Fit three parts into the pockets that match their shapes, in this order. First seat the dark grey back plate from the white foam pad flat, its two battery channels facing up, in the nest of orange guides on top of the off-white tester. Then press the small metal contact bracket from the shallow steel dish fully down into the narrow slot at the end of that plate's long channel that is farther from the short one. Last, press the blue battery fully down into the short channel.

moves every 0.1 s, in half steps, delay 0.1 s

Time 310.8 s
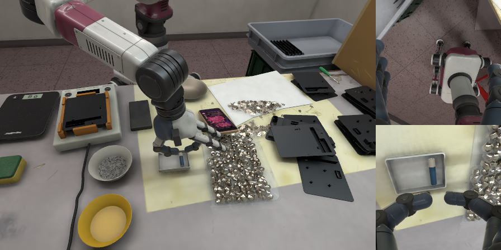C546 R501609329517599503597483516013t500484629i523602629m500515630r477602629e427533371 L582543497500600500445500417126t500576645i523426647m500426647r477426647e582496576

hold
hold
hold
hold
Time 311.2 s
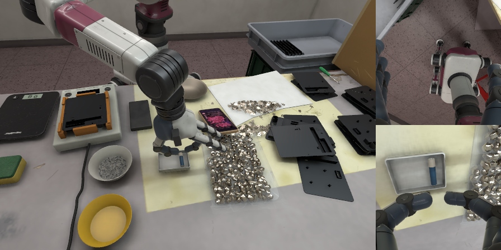C546 R501609329517599503597483516013t500484629i523602629m500515630r477602629e427533371 L582543497500600500445500417126t500576645i523426647m500426647r477426647e582496576

hold
hold
hold
R500522506500500496500
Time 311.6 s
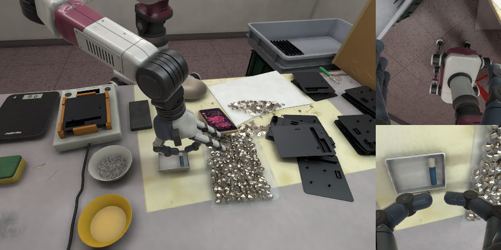C546 R501609329517599502597483516013t500484629i523602629m500515630r477602629e427533371 L582542497500600500445500417126t500576645i523426647m500426647r477426647e582496576

R499542512500500494500
R497548516502500494500
R497538516
R497530514500500498500
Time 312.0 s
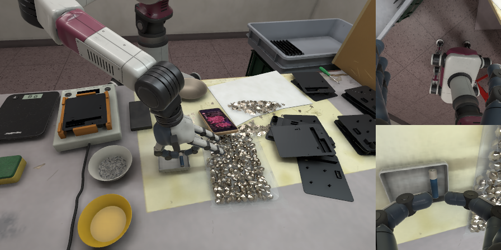C546 R500618332520598504597480516013t500484629i523602629m500515630r477602629e425535371 L582543497500600500445500417126t500576645i523426647m500426647r477426647e582496576

R499522512
R499516508
R500512504
hold
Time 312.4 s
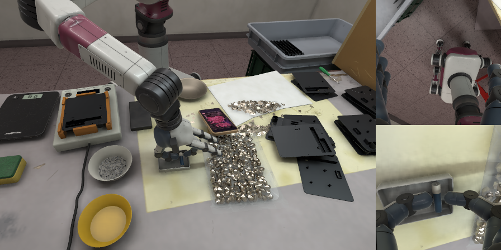C546 R500621333520598503597479516013t500484629i523602629m500514630r477602629e425536371 L582542497500600500445500417126t500576645i523426647m500426647r477426647e582496576

R500502500
hold
R500502500
Rm500501501
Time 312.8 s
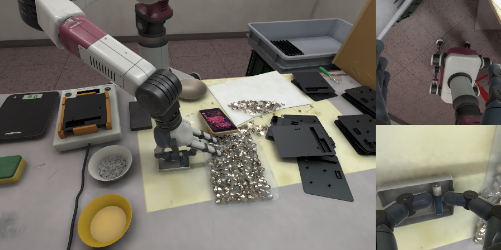C546 R500621333520598503597479516013t500484629i523602629m500514630r477602629e425536371 L582543497500600500445500417126t500576645i523426647m500426647r477426647e582496576

hold
Rm500501502
hold
hold
